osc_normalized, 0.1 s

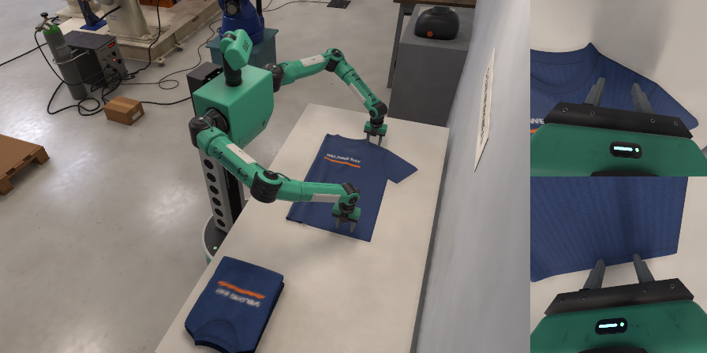R 671 -84 37, 0 0 -100, 98 19 0, 53. L 532 522 33, 1 0 -100, 98 19 1, 50. Base. Camera 1110 -1150 1429, -46 57 -69, 81 58 -7

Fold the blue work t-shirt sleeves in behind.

[0.000, -0.003, -0.024, 0.000, 0.000, 0.000, 0.03, -0.004, 0.002, -0.020, 0.000, 0.000, 0.000, 0.09, 0.000, 0.000, 0.000]
